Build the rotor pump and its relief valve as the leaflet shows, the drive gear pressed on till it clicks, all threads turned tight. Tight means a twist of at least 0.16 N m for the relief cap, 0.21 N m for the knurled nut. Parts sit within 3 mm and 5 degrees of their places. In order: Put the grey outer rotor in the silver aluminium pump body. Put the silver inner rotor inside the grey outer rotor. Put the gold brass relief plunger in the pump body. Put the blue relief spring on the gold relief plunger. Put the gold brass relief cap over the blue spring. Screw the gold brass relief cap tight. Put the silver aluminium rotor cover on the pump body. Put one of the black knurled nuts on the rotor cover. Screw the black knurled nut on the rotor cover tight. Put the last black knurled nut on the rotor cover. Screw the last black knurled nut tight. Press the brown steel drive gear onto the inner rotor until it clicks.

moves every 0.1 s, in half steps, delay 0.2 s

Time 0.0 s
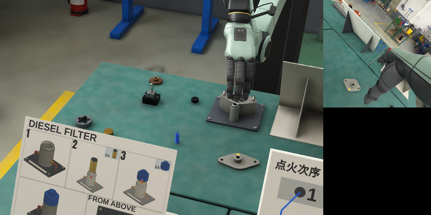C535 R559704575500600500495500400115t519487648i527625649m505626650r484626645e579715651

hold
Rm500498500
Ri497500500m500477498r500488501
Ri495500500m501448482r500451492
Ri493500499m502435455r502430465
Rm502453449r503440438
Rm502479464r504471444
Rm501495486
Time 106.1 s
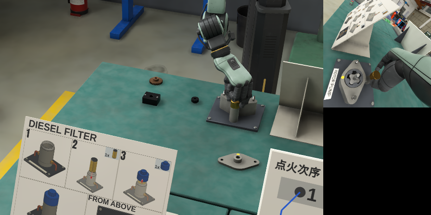C535 R566754626500600500567500426020t518528649i523582650m508554584r487551575e553730723

R500500500t490510499i510491499
Rt500511499i501490498
Rt509513499i494487497
Rt511513499i492487497
Rt512508500i494491498
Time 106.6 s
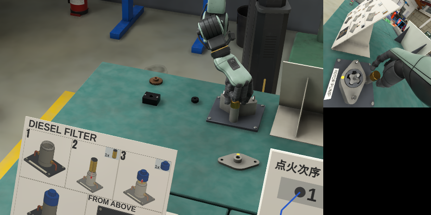C535 R566754626500600500567500426003t501540648i539570649m508554584r487551575e553730723

Rt512508499i494492497
Rt513508498i493492496
Rt514509498i493492496
Rt514510497i492492496
Rt514511497i492491496
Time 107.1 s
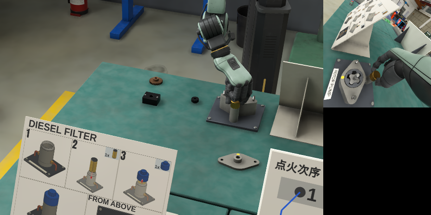C535 R566754626500600500567500426008t507536649i533572650m508554584r487551575e553730723

Rt514512496i493490496
Rt513514496i494488496
hold
Rt506499500i496503500
Rt505496500i498506500
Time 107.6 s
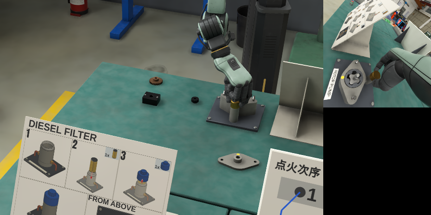C535 R566754626500600500567500426014t514532648i523576650m508554584r487551575e553731723

Rt503496500i500505500
Rt494498500i507502500
Rt486503500i514497500
Rt482508500i517492500
Rt486510500i513491500
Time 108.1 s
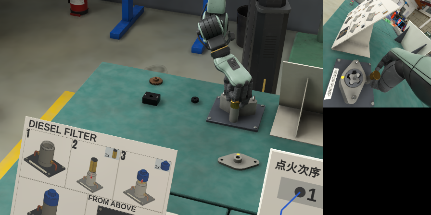C535 R566754626500600500567500426021t515528649i525582650m508554584r487551575e553730723

Rt496511500i505490499
Rt506512499i496488497
Rt511514498i492486496
Rt512508499i493491497
Rt512508499
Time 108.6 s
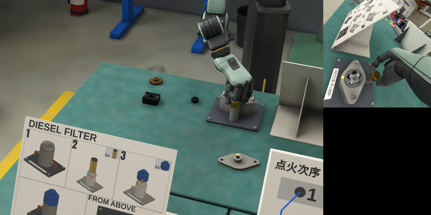C535 R566754626500600500567500426002t502541648i538569649m508554584r487551575e553731723

R500500500t513507499i494492497
Rt514508499i493493497
Rt516508498i492493496
Rt517509498i492492496
Rt518509497i492491496
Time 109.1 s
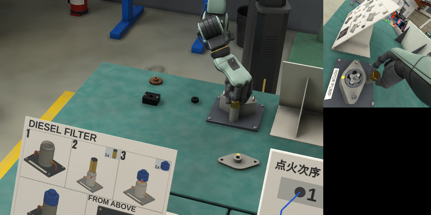C535 R566754626500600500568500426006t504538648i533572650m508554584r487551575e553731723

Rt518511497i492490496
Rt518512497
Rt512512498i497489497
Rt508505499i499495498
Rt507497500i499503500
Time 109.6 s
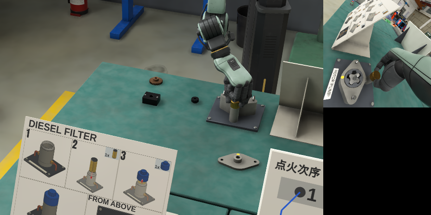C535 R566754625500600500568500426013t513533648i522577650m508554584r487551575e553730723

Rt507494500i500505500
Ri500504500
hold
hold
hold
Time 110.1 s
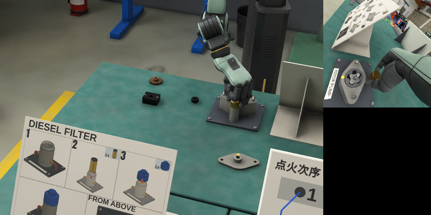C535 R566754626500600500567500426021t520528648i521582650m508554584r487551575e553731723

Rm500500501
Rt500501501i499501500m499498505r500498503
Rm499499505r500498504
Rt500500501i499502500m500499504r500498504
Ri499502500m500500502
R501500499t499502500i499499500
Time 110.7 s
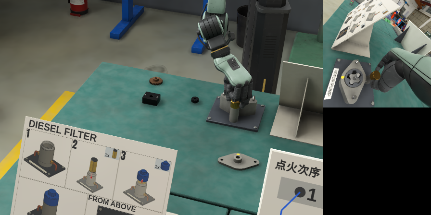C535 R566754626500600500567500426021t520528649i520584650m508553589r487549579e553731723

Rt500506500i500496500
hold
Rt500502500i500495500
Rt500500499i500496500
Ri501496500
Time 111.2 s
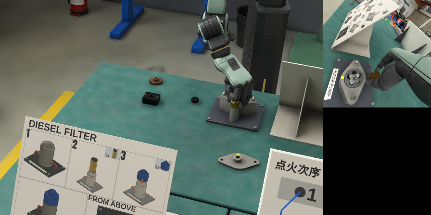C535 R566754626500600500567500426017t520531649i520581650m508553589r487548580e553730723

Ri501495500
Rt501513497i502489497m500500499r500500499
Rt503528492i504476491m500500496r500500496
Rt504540485i506465484
Rm500500496r500500496
R500498500500504500500m500500496r500500497
R500498500500508500500m500500496r500500497
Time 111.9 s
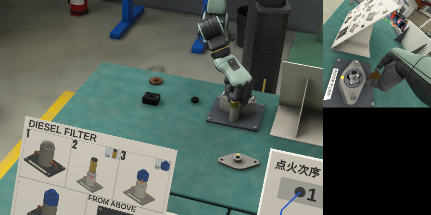C535 R566754626500600500567500426013t520533648i522577650m508553585r487548576e553731723

R500498500500508500500m500500496r500501497
R500498500500508500500t505538486m500500496r500501497
R500498500500508500500
R500498500500508500500m500500497r500501497
R500498500500510500500t507538486m500501497r500501497
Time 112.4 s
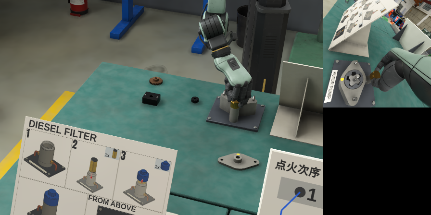C535 R566754626500600500562500421012t518533648i522577650m508553580r487549571e553731725

R500498500500510500500
R500498500500508500500m500501498r500501498
R500498500500508500500
R500498500500510500500t509538486
R499498499499510501500
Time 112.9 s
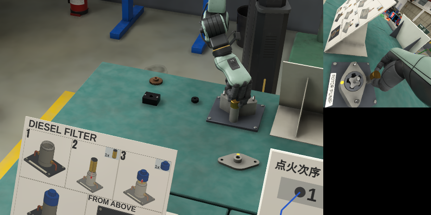C535 R566754626500600500555500416013t517533648i523577650m508554576r487551567e554731727

R499500499499510501500t511538485r500501500
R499500499500510500500
R499498499500510500500
R499498499500508500500
R499498499500506500500
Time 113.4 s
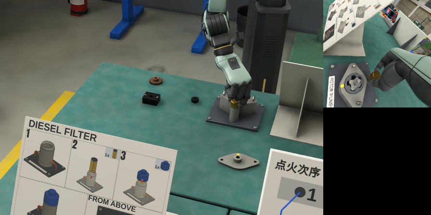C535 R566754626500600500548500412013t516533648i523576650m508554576r487552567e554731728

R499498499500506500500t513538485
hold
R499498499499504501500
R499498499499506501500t515538485
hold
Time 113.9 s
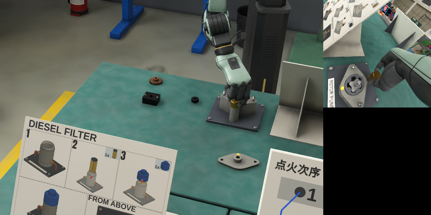C535 R566754626500600500544500410013t515533648i523576650m508554576r487552567e554731729

R500500500500498500500
hold
hold
Rt515538484i504467485
hold
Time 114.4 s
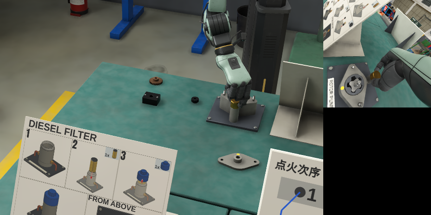C535 R566754626500600500545500411013t517533648i523576650m508554576r487552567e554731729

Rt509526492i502477492
R496496498t494504499i502495499
Rt488489503i501502501
Rt488489502i501502500
Rt490492501i501502500
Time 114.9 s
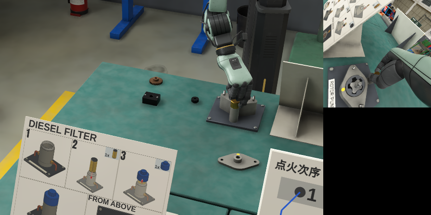C535 R567754626500600500545500411007t532539647i522576649m508554575r487552567e554731729

Rt491498500i501501500
Rt493497500i501503500
Rt494493500i499508500m500499505r500498504
Rt498493500i498509500m500498509r500497507
Rt501497500i497505500m500499510r500497509
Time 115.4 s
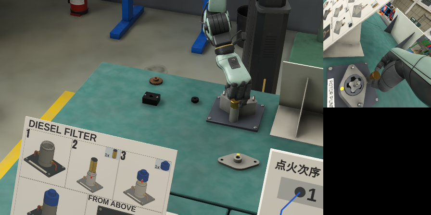C535 R566754626500600500544500410019t518529648i523580650m508554576r487552567e554731729

Rt503500500i498501500m500500507r500498508
R500490500t503502500m500500505
R500476500t501502500i499500500m500500504r500500503
R500466497t501501500
R499466490t501507499i501493499m500501500r500501500
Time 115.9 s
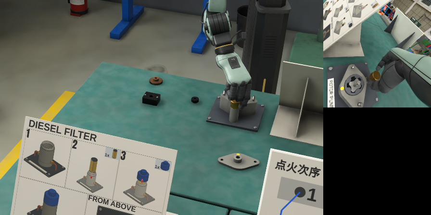C535 R566752626500600500544500410025t519525648i520587650m508552588r487548578e554731728

R499472470t500501500i500498500m500500501r500500501
R497484448500496500500t500505499i500495499m500500499r500500499
R498498425500492500500t499498501i499502501m500500501r500500501
R496508411500492500500t500498501
R496514402500490500500r500500501
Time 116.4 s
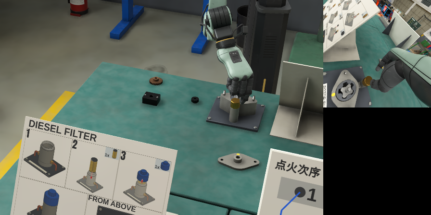C535 R566746617500600500546500411018t520530648i520583649m508552589r487548579e553729715

R494518401500490500500
R496522402499490499500
R496528402497490500500
R497534409497490500500
R497540418497490500500
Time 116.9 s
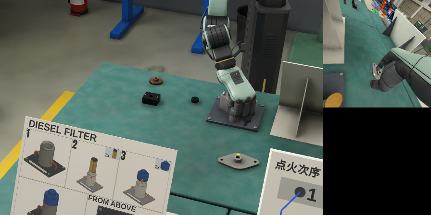C535 R564752588500600501555501417022t520527649i519586650m508552589r487549580e551720691

R495546436497494500500
R497550456497496500500
R499544476
R500534492
R501520501
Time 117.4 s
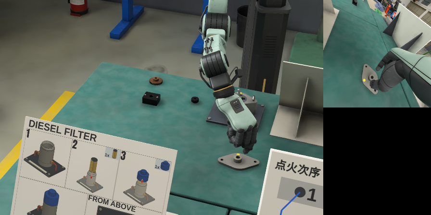C535 R564763573500600502560501420022t520527649i519586650m508552589r487549580e549712678

hold
hold
hold
R499508499
R499514499
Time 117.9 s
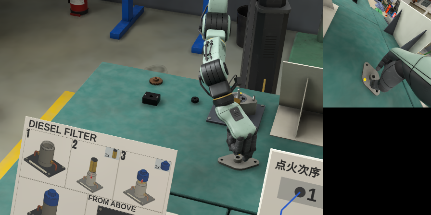C535 R564766572500600500560500420022t520527649i519586650m508552589r487549580e549713679

R500516500
R500514500
R500512500499500499500
R500508500
hold
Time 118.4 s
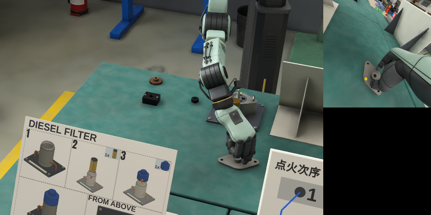C535 R564770572500600500560500420022t520527649i519586650m508552589r487549580e549713679

hold
Rt500503500i501496500
Rt500507500i501493500
hold
Rt500506500i501493500
Rt500505500i501493500
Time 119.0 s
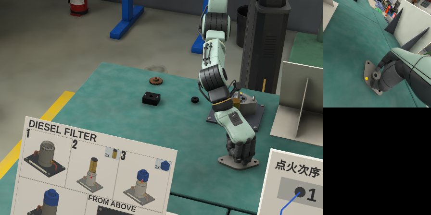C535 R564770572501600500560500420016t520531649i520581650m508552590r487549580e549713679

Rt500500499i501494500
Rt500502499i500497499
Rt500508498i500492498m500500498r500500498
Rt501515497i501488496m500499496r500500496
Rt501518495i502485495
R500498500m500500496r500500496
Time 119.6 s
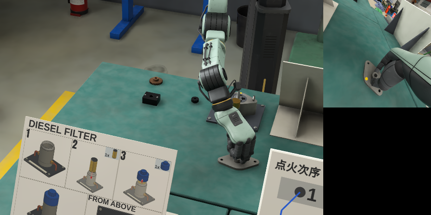C535 R564770572501600500560500420010t520535649i521575650m508553588r487549578e549713679

R500486500i503484495m500500496r500500497
R501472501m500500496r500500497
R501454504t502516496m500500496r500501497
R501438510500502500500
R502424523500506500500m500500496r500501497
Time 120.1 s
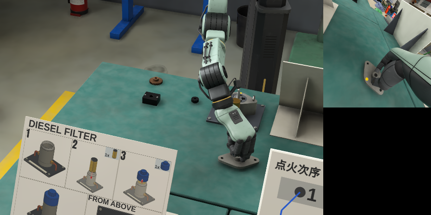C535 R564765572500600500560500420008t519536648i522575650m508552582r487549573e549713679

R503420541500508500500
R505426561501508501500t503516496m500500497r500501497
R508438575503510500500
R509456585503510500500m500501498r500501498
R509472591503508500500
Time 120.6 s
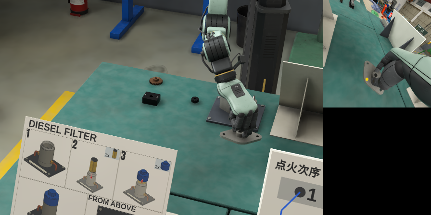C535 R564747583500600499555499416008t519536649i522575650m508552577r487550569e551719689

R508484581503506500500
R505492567501506499500
R504498548501504499500
R503500535503504500500
R503500530
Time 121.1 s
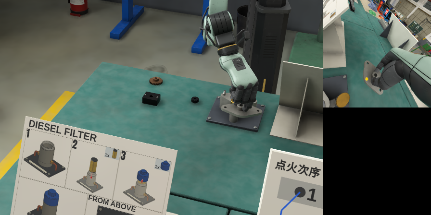C535 R566741604500600498548498412009t519536649i522575650m508553576r487551568e553726704

R503500535503502500500
R504500548500504500500
R505500564500506500500
R509502582501508499500
R509502591500508500500
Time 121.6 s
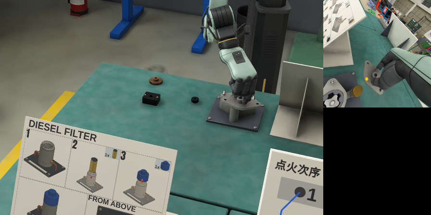C535 R567741615500600499545499411009t519536649i522575650m508553576r487551568e554729715

R507504587501508501500
R506506577503506500500
R505508558
R504510543
R502512523
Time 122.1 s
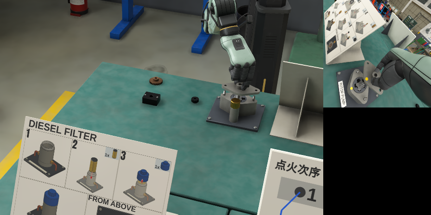C535 R569742637500600499539499408009t519536649i522575650m508553576r487551568e555732737

R501514507
R501510501
Rt504516496m500501500r500501500
hold
hold
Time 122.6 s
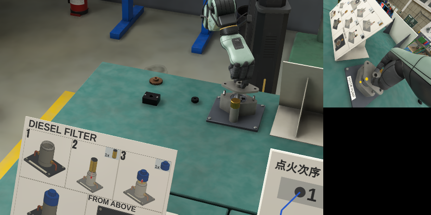C535 R570745642500600500539500408009t519536649i522575650m508553576r487551568e555731742

R500500500500504500500
R497502500500510497500
R497504500502512496500
R499506499
R500510500
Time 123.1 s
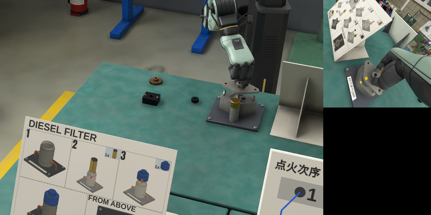C535 R570746642502600500534500406009t521536649i522575650m508554576r487552568e555731743

R500510500
R500510500
R500510500t501516495
R500510500
R500510503
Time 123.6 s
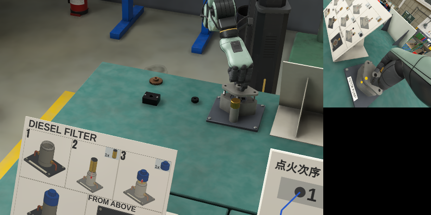C535 R570748641502600501533500406009t521536649i522575650m508554576r487552568e555731744

R500510503
R500510500
R500510500
R500510500
R500510500
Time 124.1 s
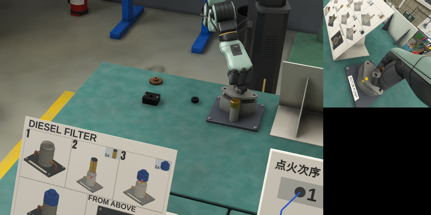C535 R570752642502600501533500406009t520536649i522575650m508554576r487552568e555731746

R500510500
R500510500
R500510500
R500508500
hold
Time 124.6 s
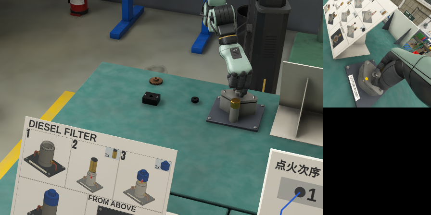C535 R570755641502600501533500406009t520536649i522575650m508554576r487552568e555731747

hold
Rt502512497i501488496
R500498500t500504499i500496499
Rt500499500i500501500
hold
Ri500501500
Rt500499500
Rt501497500i500503500
Rt500493500i499507500m500499503r500498503
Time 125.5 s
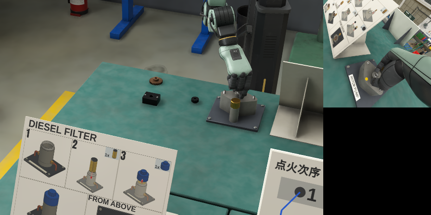C535 R570755641502600500533500406014t520533649i521578650m508554576r487552568e555731747

Rt500495500m500499507r500499506
Rt500498500i499504500r500499506
Rt500502500i499500500m500500507r500499507
R500488500t500498500i499502500m500500503r500499505
R499474501m500500503r500498505
R489466494m499500503
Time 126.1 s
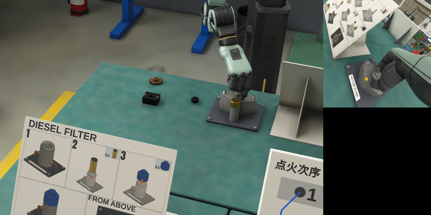C535 R570755641502600501533500406020t520529649i520584651m508553584r487550576e555731747

R475462482i500501499
R453466467500502500500m500500503
R432474454500506500500m500500502
R420482447501508501500m500500502
R414488444501510501500
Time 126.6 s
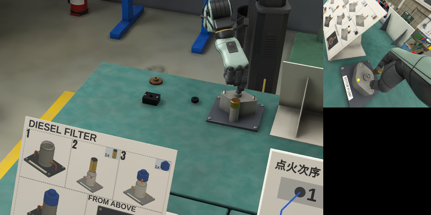C535 R562746636502600500532499405024t520526649i520586650m508553588r487548579e555732736

R411492441499510501500
R411494441499510501500
R411496441500512503500
R413496442500512503500
R413496442499510501500
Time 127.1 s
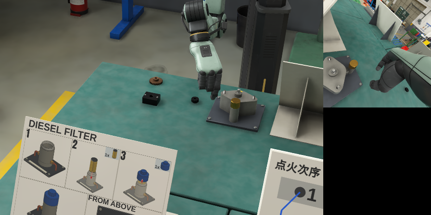C535 R536743619502600500522500402024t520526649i520586650m508553590r487548579e548729717

R411498441499510501500
R411498441500512503500
R413496442498512504500
R413496439497512503500
R413498439499512501500
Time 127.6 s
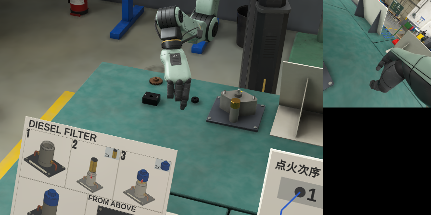C535 R511742603502600501512500401024t520526649i520586650m508553590r487548579e536723701

R413504442500510503500
R414510441498510504500
R415522442497512503500
R421536445497512503500
R432554454497510503500
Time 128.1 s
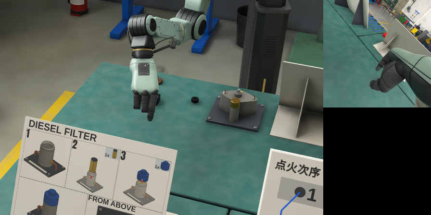C535 R487744587501600501502501400024t520526649i520586650m508553590r487548579e524712686

R446570463497508503500
R465576475497506503500
R482570487497504503500
R495556494
R500538497
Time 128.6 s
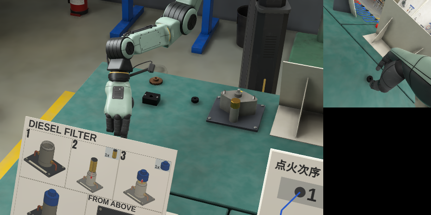C535 R474760578501600501496501400024t520526649i520586650m508553590r487548579e517705680

R503522500
hold
hold
hold
R501508499
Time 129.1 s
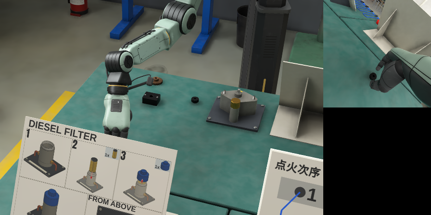C535 R473767578500600500495500400024t520526649i520586650m508553590r487548579e517705680

R500516497
R500518497501500501500
R500518497
R501514499
R501508501
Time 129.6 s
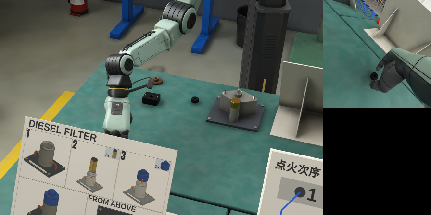C535 R473771577499600500495500400024t520526649i520586650m508553590r487548579e517704679

hold
R500502500
Rt500502500
Rt500505500i500496500
Rt500505500
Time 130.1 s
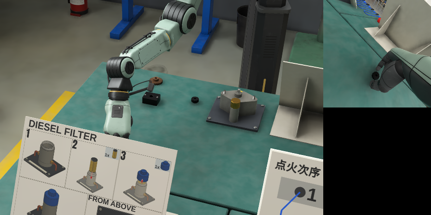C535 R474772577499600500495500400024t520526649i520586650m508553590r487548579e517704679

Rt500505500
Rt500504500i500496500
Rt499504500
Rt499504500i500496500
Rt500504500i501496500
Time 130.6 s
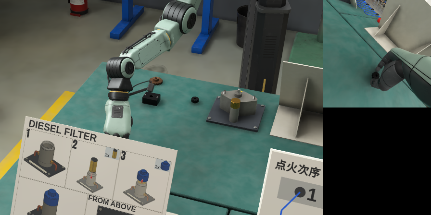C535 R474772577499600500495500400015t520533649i520582650m508553590r487548579e517704679

Rt500504500i500496500
Rt500502499i500499500
Rt501505498i501496499m500500498r500500499
Rt501509497i501492498m500500496r500500496
R500498500t501510498i501491498
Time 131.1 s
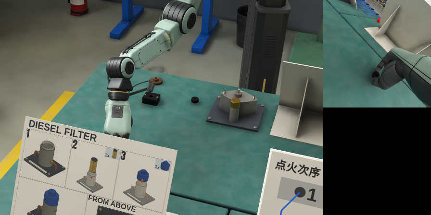C535 R474772577499600500495500400010t519536648i521579650m508553589r487548579e517704679

R500486500i501491498m500500496r500500496
R501470501m500500496r500500497
R504452504m500500496r500500497
R510436507500498500500m500500496r500501497
R525422512500494500500m500500496r500501497
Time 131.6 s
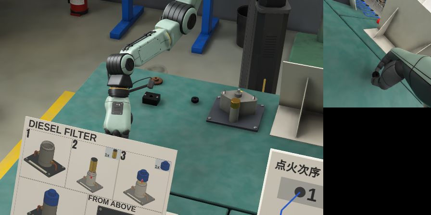C535 R474764577499600500495500400010t519537649i521579650m508553582r487548573e518705680

R540418520501492499500
R557428531501490499500m500500497r500501497
R572440539501488499500m500501497
R584458545501486499500
R589472548501486499500i501490498m500501498r500502498
